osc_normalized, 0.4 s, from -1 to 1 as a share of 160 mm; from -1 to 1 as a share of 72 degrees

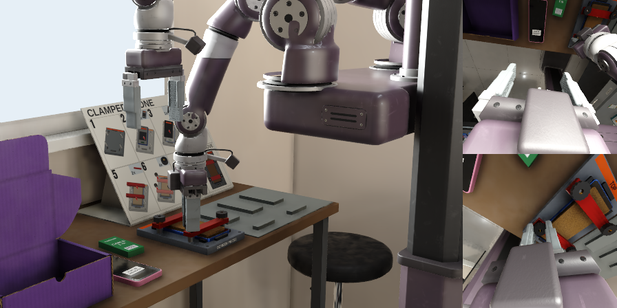R 370 116 53, 0 0 -100, 82 -57 0, 24. L 311 270 303, 0 0 -100, 0 -100 0, 94. Base. Camera -544 1087 497, 62 -75 -22, -77 -64 0

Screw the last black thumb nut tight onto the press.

[0.002, 0.004, 0.000, -0.002, 0.000, -0.705, 0.70, 0.000, 0.000, 0.000, 0.000, 0.000, 0.000, -1.00, 0.000, 0.000, 0.000]
